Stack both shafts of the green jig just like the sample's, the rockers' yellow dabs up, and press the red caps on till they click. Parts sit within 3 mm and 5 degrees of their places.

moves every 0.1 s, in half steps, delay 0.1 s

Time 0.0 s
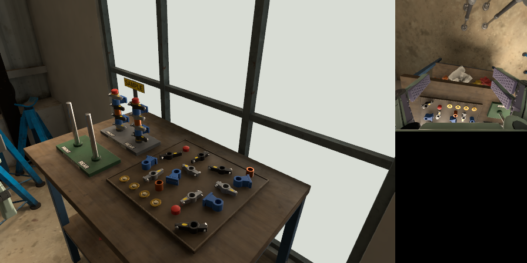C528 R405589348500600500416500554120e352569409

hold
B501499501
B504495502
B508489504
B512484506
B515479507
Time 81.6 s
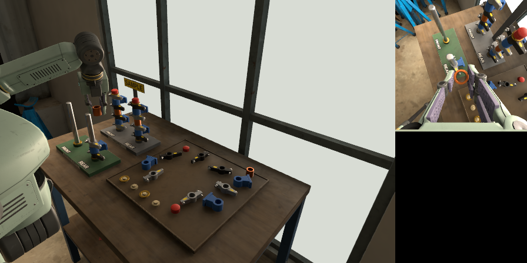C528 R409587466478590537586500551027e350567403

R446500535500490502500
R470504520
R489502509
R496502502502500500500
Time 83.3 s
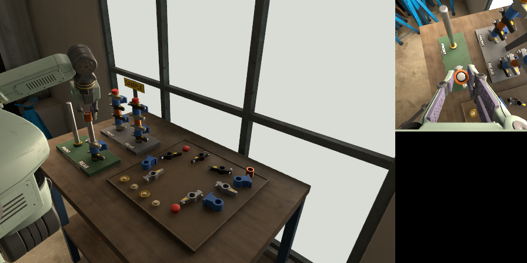C528 R401602472476590537584500554027e344574402

R500574500
R500570500
R500564498
R500546498
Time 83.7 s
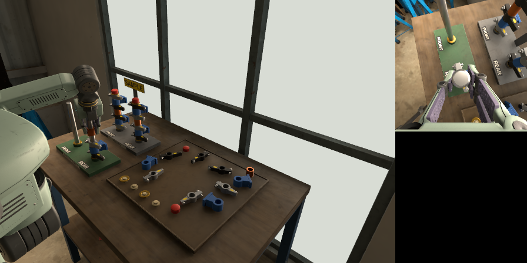C528 R401615472476590537584500554027e342580403

R500528500
R500514500
R500504500500500500514
hold
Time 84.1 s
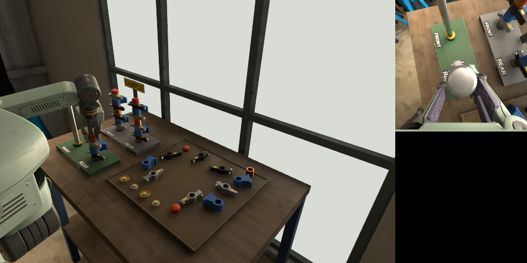C528 R401620472476590537584500554028e340583403

hold
hold
hold
hold
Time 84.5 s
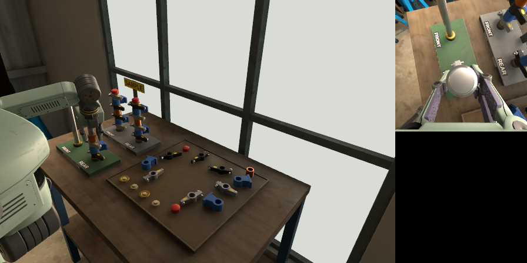C528 R401621472476590537584500554042e340583403

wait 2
R502492498
R507484493
R524474481
R542470466
R568474451500504500500
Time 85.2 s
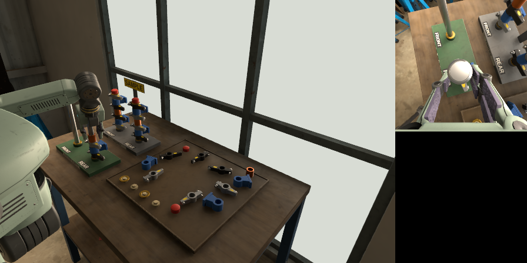C528 R405617469476590537584500554042e343580404

R593482440502512502500
R613494437504526503500e548478542
R622506442506538503540e552486548
R627516450508546503540e561490553
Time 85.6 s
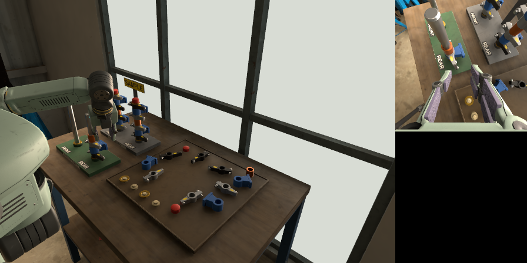C528 R422613458479589541589500546042e349575409

R631522455508548503540
R634526461508550501540
R635530467510550501540
R635532471510550499533
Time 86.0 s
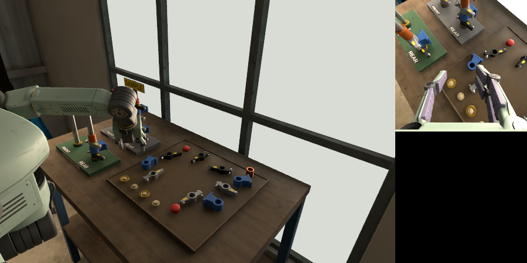C528 R453618447495585553600501509071e369572423

R638532474510550497500
R638532476510552497500e590546557
R638532478510550497500e592560557
R637532481509548495500e586548542
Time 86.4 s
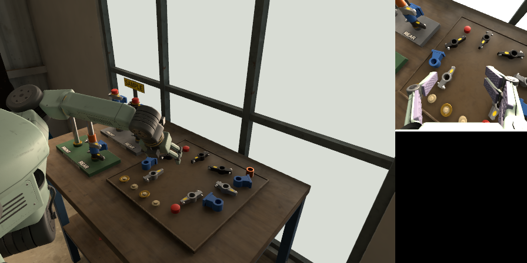C528 R482625441515580557596501473099e389578434

R641528480509550493500
R638522476507548493500
R634520475507544493500
R622518474505532495500
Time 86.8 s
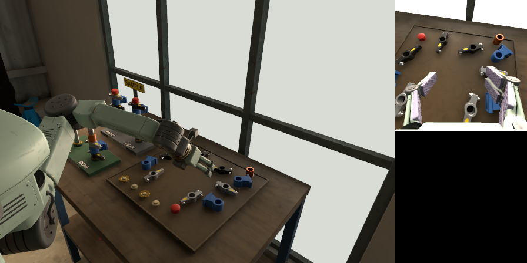C528 R511630436537576553582500442099e407584439

R598516478503518496500
R565510486
R537508493
hold
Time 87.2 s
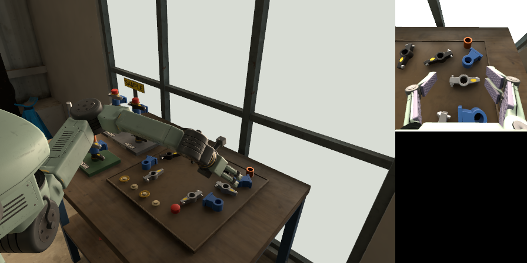C528 R529633431544575550575500434099e421586439

R504502501500502500500
hold
hold
R500500500
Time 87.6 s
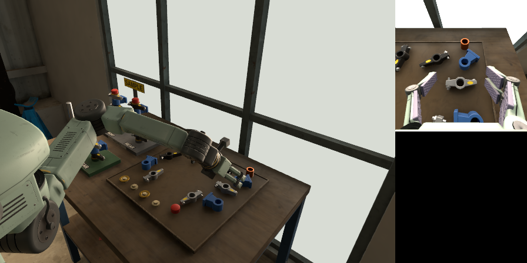C528 R530634431545575550574500433099e421586439

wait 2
R500522500
R500542498
R500550498
R500544500
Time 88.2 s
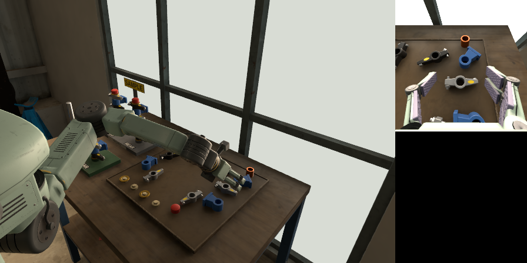C528 R530639431545575549574500433099e421590440

R500534500
R500524500
hold
hold
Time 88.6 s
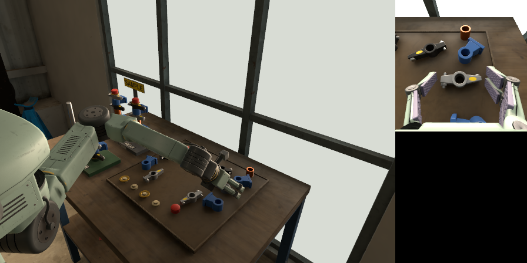C528 R530646431545575550574500433099e422592440

R498500500
R498500500500500500476
hold
hold
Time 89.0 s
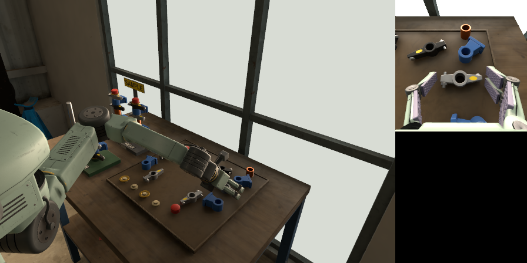C528 R530646431545574550574500433094e422592440

hold
hold
hold
hold
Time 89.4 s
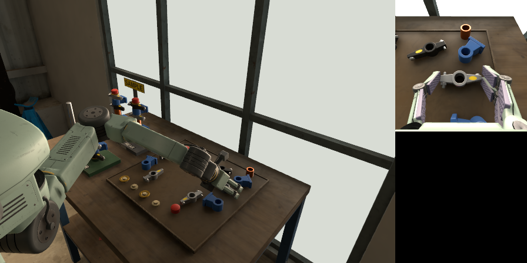C528 R530646431545574549574500433086e422592440

hold
hold
hold
R500492502
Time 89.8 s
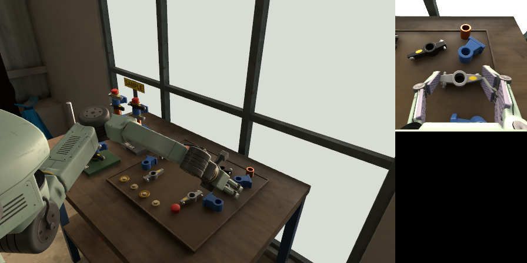C528 R530646431545574549574500433085e422592440

R499482504
R487460510
R472442518
R444430533
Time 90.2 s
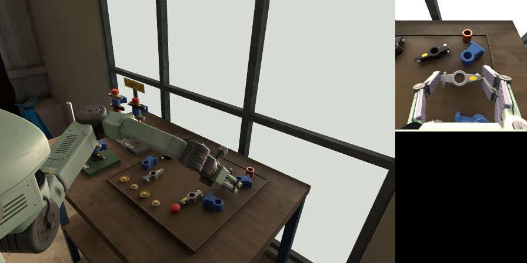C528 R527638433545575549574500433085e417589440

R417430549
R399432559
R393440560
R387446561500500500500
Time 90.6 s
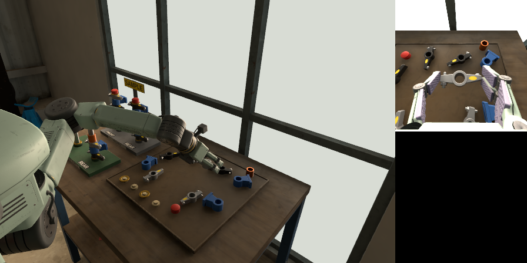C528 R507624445545574549574500433085e392585437

R385452561
R381454561
R379456560
R378458558
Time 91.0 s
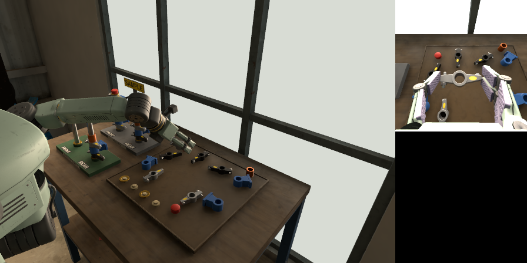C528 R482614458545574549574500432085e366588428

R375456560
R376458558
R374460556
R376462554
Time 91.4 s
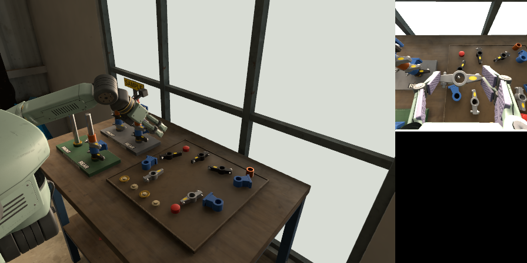C528 R459607469545574549574500432085e352593419

R376464554
R372464555
R373466550500498500500
R371464549
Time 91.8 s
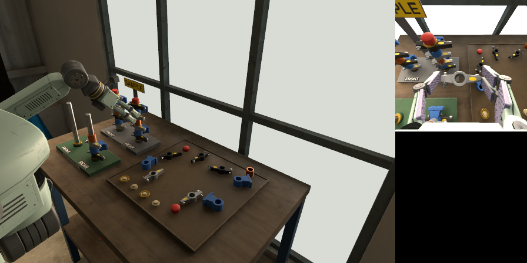C528 R429598482545574549574500433085e338599406

R373466546
R373468544
R370470543
R366470539
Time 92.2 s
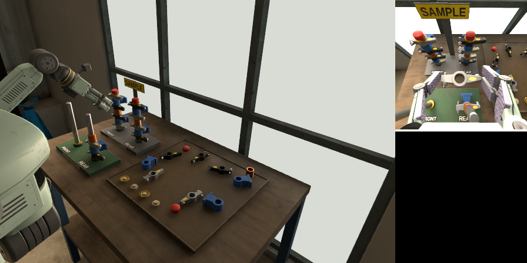C528 R401591491545574549574499433085e335600400

R369472535
R384482525
R401492517
R433500511
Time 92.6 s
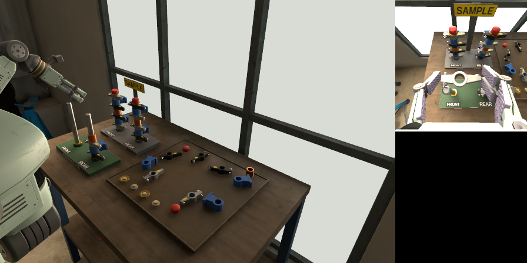C528 R376587497545574549574499433085e333598398

R467504506
R488504503
hold
hold
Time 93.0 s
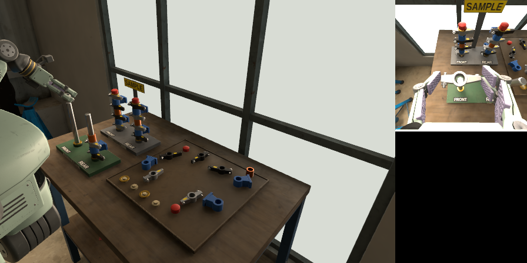C528 R371588498545574550574500433085e333598398

hold
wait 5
R502506500
R504514499
R502522500
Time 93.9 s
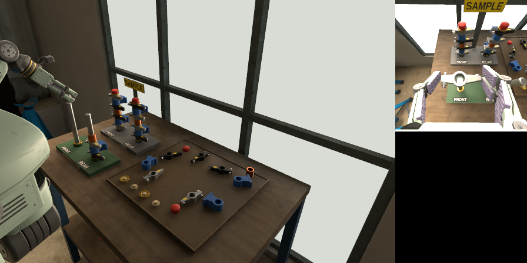C528 R372590498545574550574500433085e333599397

R500524500
R500530500
R500540502
R500550500
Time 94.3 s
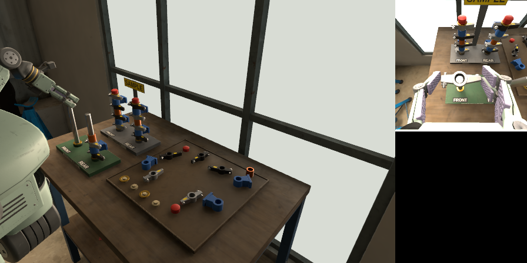C528 R372596498545574550574500433085e332604396

R502560500
R500570500
R500576500500502500500
R500580500
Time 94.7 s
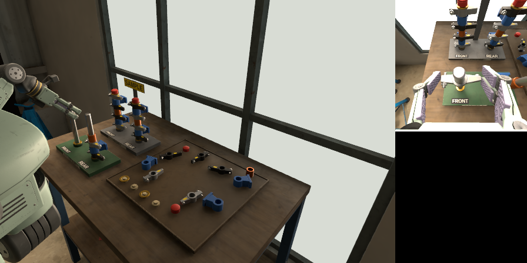C528 R372611498545574550574500433085e330614393

R502576500e501558490
R502576500e503558490
R500576500e502552486
R500574500e502544484
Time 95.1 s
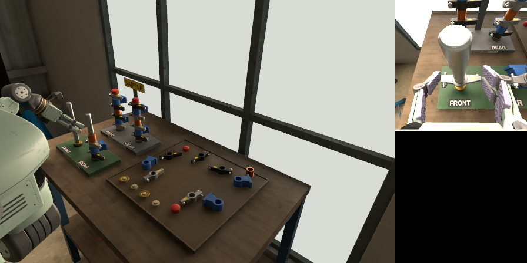C528 R372628498545574550574500433085e330626390

R500564500
R502546500
R502530500
R502512500
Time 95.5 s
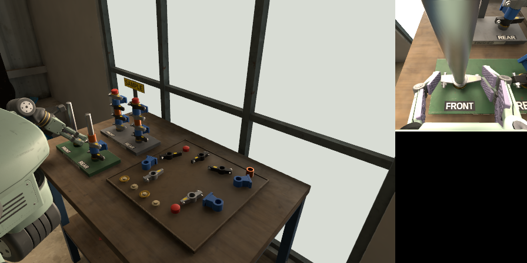C528 R372638498545574549574500433085e330631388

R502506500500500500514
hold
hold
hold
